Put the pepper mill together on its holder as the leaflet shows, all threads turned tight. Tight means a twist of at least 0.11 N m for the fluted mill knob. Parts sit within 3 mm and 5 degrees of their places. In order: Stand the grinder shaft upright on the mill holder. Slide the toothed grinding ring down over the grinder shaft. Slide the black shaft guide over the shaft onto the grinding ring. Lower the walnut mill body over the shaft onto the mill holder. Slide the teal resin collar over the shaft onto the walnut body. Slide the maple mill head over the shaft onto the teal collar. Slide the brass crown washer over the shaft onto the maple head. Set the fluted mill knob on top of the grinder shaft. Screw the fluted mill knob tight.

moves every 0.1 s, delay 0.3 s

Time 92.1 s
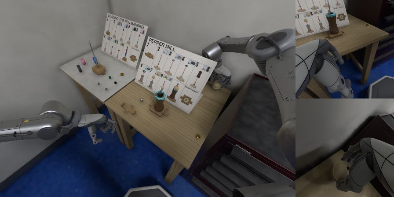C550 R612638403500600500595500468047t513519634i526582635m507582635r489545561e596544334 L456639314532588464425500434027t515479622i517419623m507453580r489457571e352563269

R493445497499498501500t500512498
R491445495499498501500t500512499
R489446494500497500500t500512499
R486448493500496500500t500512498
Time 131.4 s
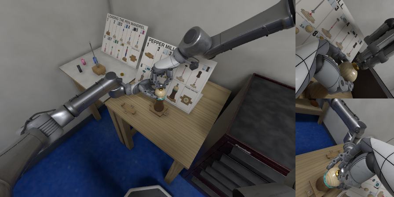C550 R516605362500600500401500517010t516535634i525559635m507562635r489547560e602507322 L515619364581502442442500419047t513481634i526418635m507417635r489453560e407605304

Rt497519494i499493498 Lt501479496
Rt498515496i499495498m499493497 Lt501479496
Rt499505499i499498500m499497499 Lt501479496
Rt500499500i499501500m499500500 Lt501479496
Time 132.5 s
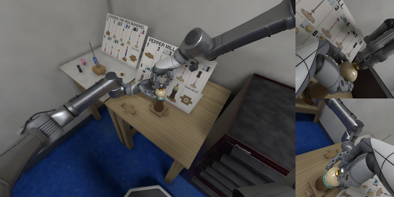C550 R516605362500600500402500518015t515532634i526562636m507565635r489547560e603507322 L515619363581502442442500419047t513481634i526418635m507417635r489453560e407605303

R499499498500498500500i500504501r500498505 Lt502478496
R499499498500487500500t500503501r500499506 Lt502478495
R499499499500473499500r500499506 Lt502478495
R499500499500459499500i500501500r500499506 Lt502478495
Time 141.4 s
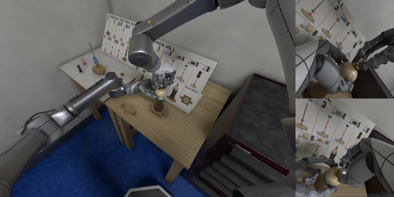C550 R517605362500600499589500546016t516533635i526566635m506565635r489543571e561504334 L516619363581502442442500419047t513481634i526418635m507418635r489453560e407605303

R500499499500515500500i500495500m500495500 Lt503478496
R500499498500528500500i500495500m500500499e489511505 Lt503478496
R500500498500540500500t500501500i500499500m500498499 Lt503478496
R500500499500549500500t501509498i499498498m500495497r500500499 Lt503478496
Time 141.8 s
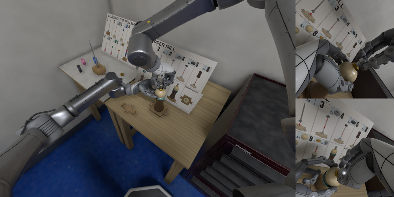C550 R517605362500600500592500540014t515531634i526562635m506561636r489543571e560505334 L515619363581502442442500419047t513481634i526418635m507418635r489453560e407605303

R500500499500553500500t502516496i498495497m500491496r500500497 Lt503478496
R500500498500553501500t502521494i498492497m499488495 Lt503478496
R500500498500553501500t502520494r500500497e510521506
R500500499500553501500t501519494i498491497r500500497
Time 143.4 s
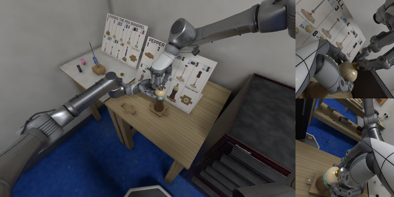C550 R516605362501600499410501457009t516534634i526560635m506559636r489546561e599517328 L515619363581502442442500419047t513481634i526418635m507418635r489453560e407605303

R500499499502519501500t500518494
Rt500518494
Rt500515495i498492497m500491495
R500499499500500500500t500517495i498491497m500490495
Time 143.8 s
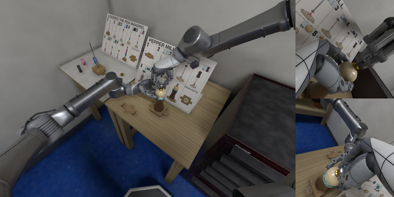C550 R516605363500600499401500515010t516534634i526560635m506559636r489547560e603509323 L515619364581502442442500419047t513481634i526418635m507417635r489453560e407605303

Rt500518494
Rt500514496i499493498m500492497
Rt500505499i499498499m500497499
Rt500499500i500501500m499500500
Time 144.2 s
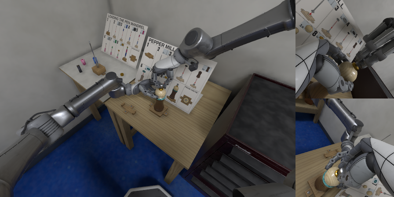C550 R516605363500600500402500518010t516533634i526560635m507559636r489547560e604509322 L515619363581502442442500419047t513481634i526418635m507417635r489453560e407605303

Rm499500500
Rt500499500i500501500m500501500
Rt500499500
Rt500497499i499503499m500503499
Rt499496500i500507499m500507499r500499503
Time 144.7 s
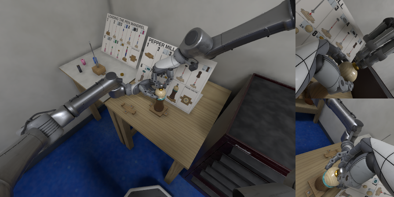C550 R516605363500600500402500518014t515532634i526562636m506561636r489547560e604509322 L515619363581502442442500419047t513481634i526418635m507417635r489453560e407605303

Rt500497500i499508499m500510499r500499505
Rt500500501i500506500m500507500r500499506
R499499498500498500500i500502501m500503500r500499506
R499499498500486500500t500503500i500499501r500499505
R500500499500472500500r500498504
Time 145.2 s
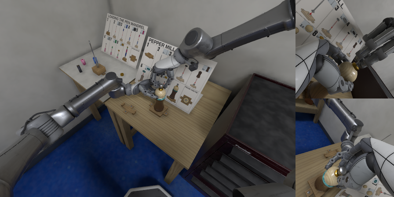C550 R516605363500600500402500518025t515528634i525569635m507569635r489546564e604509322 L515619363581502442442500419047t513481634i526418635m507418635r489453560e407605303

R500500499500460500500i500499500
R499500499500451500500t500501500
R499499498500447500500r500500501e463519524
R498499498500445499500
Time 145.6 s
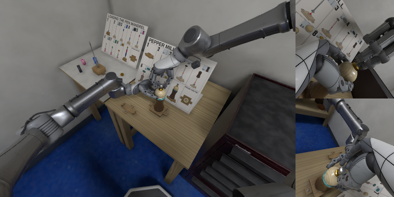C550 R517605363500600500401500488023t515531634i525570636m506570635r489544570e603517326 L515619363581502442442500419047t513481634i526418635m507418635r489453560e407605303

R498499498500445499500
R499499498500446499500
R500499498500446498500
R500499498500446498500e449499510
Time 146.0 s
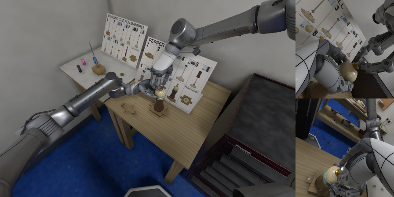C550 R516605362499600501440500420022t515531634i526569636m506570635r489544571e587523335 L515619363581502442442500419047t513481634i526418635m507418635r489453560e407605303

R499499498500445498500
R500498498500445498500
R501498498501446498500
R500499499501446499500e474484497
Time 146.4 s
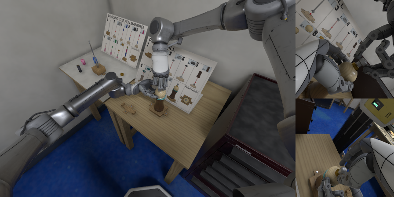C550 R517605362498600500518500402022t515531634i526570636m506570635r489544571e568522339 L515619363581502442442500419047t513481634i526418635m507418635r489453560e407605303

R500499499501445499500
R501498499501445499500
R501498499501446499500
R501498500501447499500e500479492
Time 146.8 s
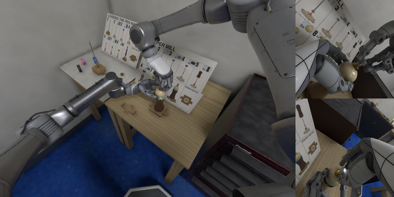C550 R517605362499600499585501447022t515531634i526570636m506570635r489544571e559515338 L515619363581502442442500419047t513481634i526418635m507418635r489453560e407605303

R501499500501455499500
R500499499501466500500t500501500i500498500m500498500
R500498499500481500500t501504500i500495500m500495500
Ri500495500
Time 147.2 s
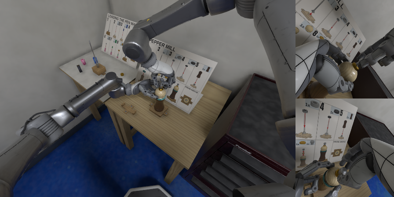C550 R517605362500600500597500524022t515531634i526570636m506570635r489544571e560506335 L516619363581502442442500419047t513481634i526418635m507417635r489453560e407605303

R500499499501500500500t500499500i500494500m500495500
R500499499501502500500t500499500i500494500m500495500
R500499499500503500500i500494500m500495500
R501500498500505500500i500494500m500495500
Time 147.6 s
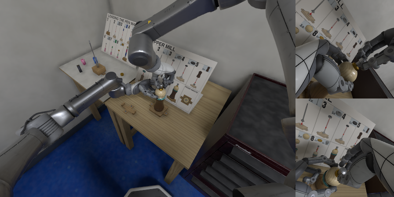C550 R517605362500600500589500546016t516533634i526565636m506566635r489544571e561504334 L515619363581502442442500419047t513481634i526418635m507417635r489453560e407605303

R501500498500515500500i500499499m500495500
R500499499500527500500t501505499i499496499m500499499
R499500499500540500500t501514496i498494497m500496497r500500498
R500500498500549500500t502521494i498490496m500493495r500500497e491521508
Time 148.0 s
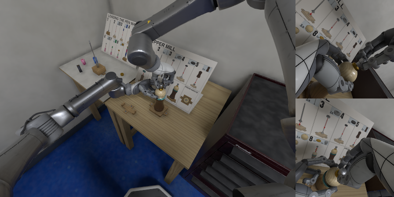C550 R517605362500600500592500540013t515531635i526560636m506561636r489544571e560506334 L515619363581502442442500419047t513481634i526418635m507418635r489453560e407605303

R500500498500552500500t502521493i497489495m499491495r500500497
R500499498500553500500t502520494i497489496r500500497
R500500499500553501500t502520494m499491496r500500497
R500500499500553501500t502519494r500500497
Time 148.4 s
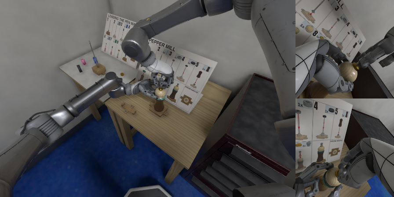C550 R517605362500600500597500476010t516533634i526559636m507560635r489544569e558513337 L516619363581502442442500419047t513481634i526418635m507418635r489453560e407605303

R500500499500554501500t501519494r500500497e523517503
R500500499500553501500t501519494r500501497
R500500499500553501500t501519494r500501497
R501500499500554501500t501519494i498488495r500501497
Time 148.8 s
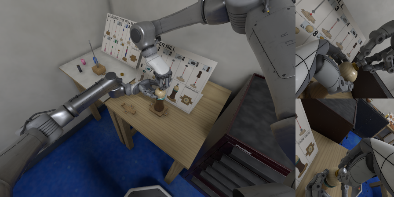C550 R517605362501600500549500413010t516534634i526560636m506560635r489544566e565522339 L515619363581502442442500419047t513481634i526418635m507418635r489453560e407605303

R501500500501554501500t501519494e544501490
R501500500501554502500t501519494r500501498
R500500500501553502500t501519494
R500499500501553501500t501519494r499502499e541491481
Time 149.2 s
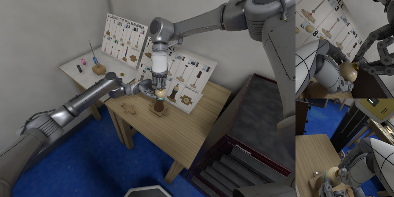C550 R516605362502600499470500405009t516534634i526560636m506560635r489545562e582523336 L515619363581502442442500419047t513481634i526418635m507418635r489453560e407605303

R501499500501554501500t501519494
R501500499502552501500t501519494
R501499499502544501500t501519494
R500499499501534501500t501519494
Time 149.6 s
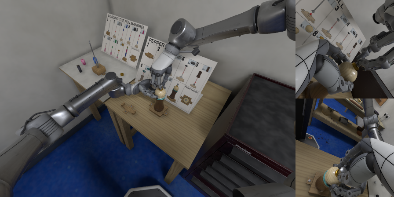C550 R516605363502600499410501457009t516534634i527559636m506560635r489547560e600518328 L515619363581502442442500419047t513481634i526418635m507418635r489453560e407605303

R500499499501519501500t501519494 L499499499
Rt501519494
Rt500516495i496489496m500493497
Rt500513496i497491497m500495497
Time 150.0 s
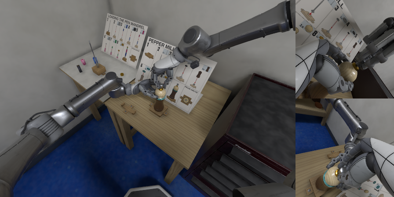C550 R516605363500600499401501516009t516534634i527560636m506560635r488547560e604510323 L515619364581502442442500419047t513481634i526418635m507417635r489453560e407605304

R499499499501500500500t500510497i498493498m500496498
Rt500503499i500497499m500498499
Rt500499500i501500500m500499500
Rm500501500
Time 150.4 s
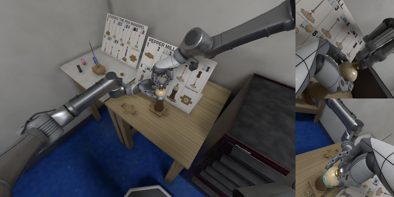C550 R516605363500600500402500518010t516534634i526560636m506560635r488547560e604510322 L515619363581502442442500419047t513481634i526418635m507418635r489453560e407605303

Ri500501500
Rt500499500m500501500
Rt500497500i499503499m500503500
Rt499495500i499508499m500509500r500498503
Rt499497500i499511499r500499505
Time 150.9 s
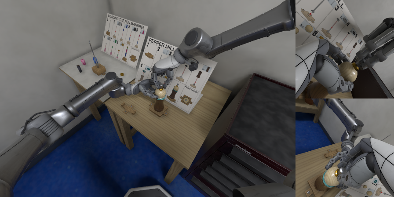C550 R516605363500600500402500518013t516532634i528562636m506561635r488547560e604510322 L515619363581502442442500419047t513481634i526418635m507418635r489453560e407605303

Rt500499500i499507500m500505500r500499506
R500499498500498500500t500502500i499502500r501499506
R500499498500486500500t500503500m501500500r501499505
R499500499500473500500i500498500r500498504
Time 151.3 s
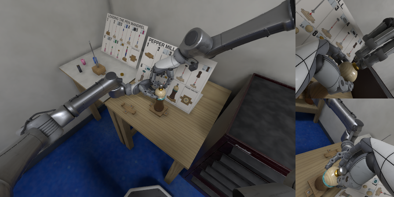C550 R516605363500600500402500518026t515528634i526571635m506570635r489546565e604510322 L515619363581502442442500419047t513481634i526418635m507418635r489453560e407605303

R499500499500460500500i500499500r500499503e486524517
R499500498500450500500t500501500r500499502
R498499498500446500500
R498499498499445499500
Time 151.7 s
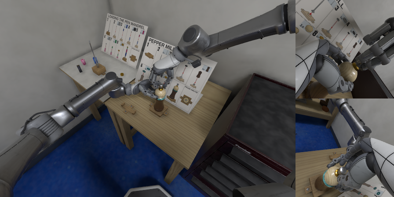C550 R516605363500600500402500480022t515531634i526570635m507570635r489544570e602517326 L515619363581502442442500419047t513481634i526418635m507418635r489453560e407605303

R499499498499445499500
R499499497500446499500
R500499497500446498500e447502514
R500499498500446498500
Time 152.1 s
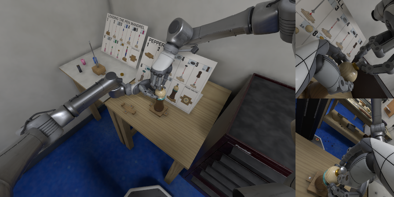C550 R516605362499600500449499414022t515531634i526570635m507570635r489543571e587524335 L515619363581502442442500419047t513481634i526418635m507418635r489453560e407605303

R499499498501445498500
R500499498501445498500
R501498499500445498500e467487499
R501498499500446499500
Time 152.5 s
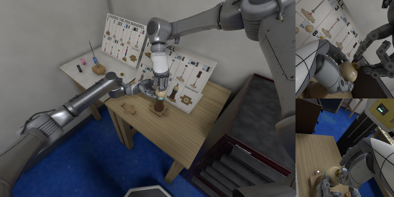C550 R517605362499600500528500404022t515531634i526570635m507570635r489543571e569523339 L516619363581502442442500419047t513481634i526418635m507418635r489453560e407605303

R501498499501446499500
R501499499501445499500
R501499499501445499500e493478493
R501498499501447499500
